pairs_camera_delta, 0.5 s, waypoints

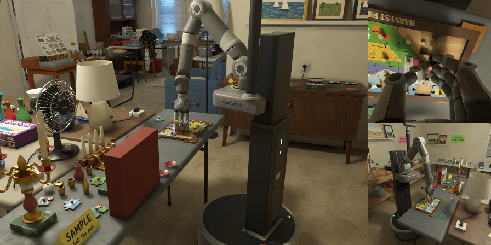R -4 23 1919, 2 96 29, -26 29 -92, 8, tips 0 -16 175, 30 14 177, 0 16 178, -30 15 178. Base. Camera 722, -2 -94 -34

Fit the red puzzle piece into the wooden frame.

position x=+0 y=+8 z=+3 grip=-8 thumb thumb_x=+0 thumb_y=+2 thumb_z=+0 index index_x=+0 index_y=+0 index_z=+0 middle middle_x=+0 middle_y=-4 middle_z=-1 ring ring_x=+0 ring_y=+0 ring_z=-1 | base forward=+0 left=+0 turn_left=+0.0
